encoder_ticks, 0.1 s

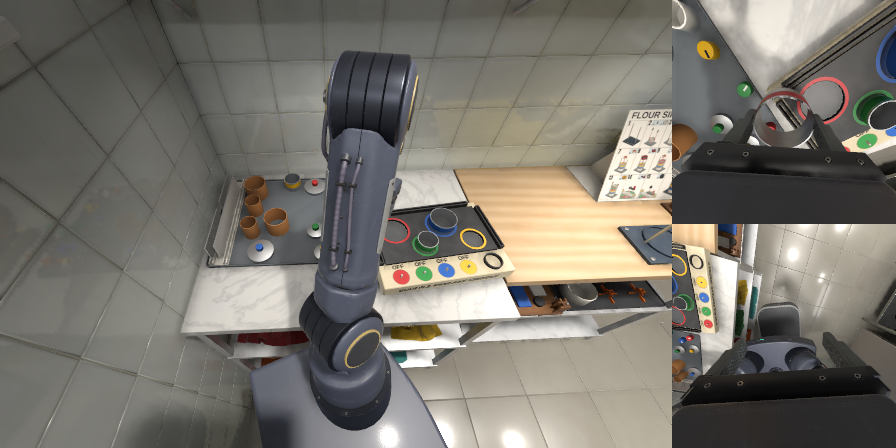R joints -33 16 10 68 -18 109 39, 369 -79 463, 0 0 -100, 0 -100 0, 110. L joints 14 16 -40 105 -3 48 -13, 297 511 124, -1 0 -100, 60 -80 0, 78. Torso joints 530. Base. Head 68 52. Camera 0 71 717, 23 57 -79, 93 -37 0
1675,2231,2166,2822,1838,3293,2491,110,2208,2228,1591,3237,2010,2590,1901,78,530,0,0,2048,2821,2641

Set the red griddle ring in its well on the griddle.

1675,2231,2166,2822,1839,3292,2492,110,2142,2251,1609,3253,1992,2574,1976,76,530,0,0,2048,2820,2640
